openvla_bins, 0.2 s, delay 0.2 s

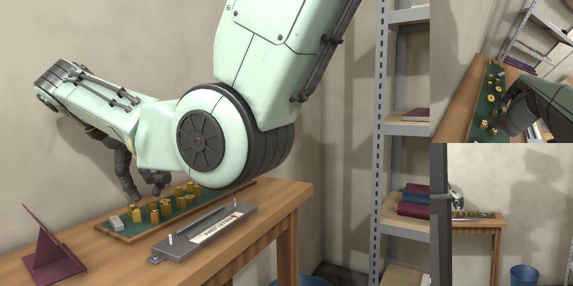R -141 100 687, 3 95 31, 86 -18 48, 11, tips 19 35 148, 21 78 150, 8 52 90, -14 49 80. Base. Camera 285, -6 -98 -19

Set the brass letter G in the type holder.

130 137 133 128 129 128 23 128 130 128 128 127 128 128 128 128 128 128 128 128 128 128
